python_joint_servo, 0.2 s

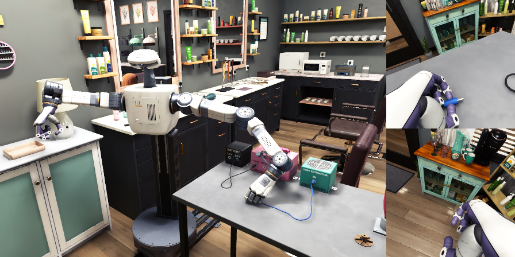R joints 109 53 -89 100 82 -78 82, 600 -219 303, 1 40 -92, 89 -42 -17, 12, tips 18 28 106, 18 67 108, 6 43 74, -10 40 66, -21 39 59. L joints 48 79 -73 48 147 -74 -71, 418 610 -4, -18 -36 -92, -88 47 0, 0, tips 18 -35 106, 21 -56 107, 7 -44 70, -10 -40 62, -21 -40 56. Torso joints 662. Camera 1487 656 693, -91 -26 -32, -26 97 -3
right.servo_j([1.899, 0.926, -1.555, 1.740, 1.438, -1.366, 1.432])
right.gripper.move(0.012)
right.move_thumb(0.018, 0.028, 0.106)
right.move_index(0.018, 0.067, 0.108)
right.move_middle(0.006, 0.043, 0.074)
right.move_ring(-0.010, 0.040, 0.066)
right.move_little(-0.021, 0.039, 0.059)
left.servo_j([0.834, 1.376, -1.270, 0.830, 2.560, -1.288, -1.233])
left.gripper.move(0.000)
left.move_thumb(0.018, -0.035, 0.106)
left.move_index(0.021, -0.056, 0.107)
left.move_middle(0.007, -0.044, 0.070)
left.move_ring(-0.010, -0.040, 0.062)
left.move_little(-0.021, -0.040, 0.056)
torso.move(0.662)

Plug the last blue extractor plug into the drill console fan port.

right.servo_j([1.900, 0.928, -1.555, 1.741, 1.438, -1.366, 1.432])
right.gripper.move(0.013)
right.move_thumb(0.018, 0.027, 0.106)
right.move_middle(0.006, 0.044, 0.073)
left.servo_j([0.884, 1.396, -1.260, 0.860, 2.476, -1.337, -1.218])
left.move_thumb(0.019, -0.043, 0.102)
left.move_index(0.020, -0.048, 0.103)
left.move_middle(0.007, -0.044, 0.067)
left.move_ring(-0.010, -0.040, 0.060)
left.move_little(-0.021, -0.040, 0.054)
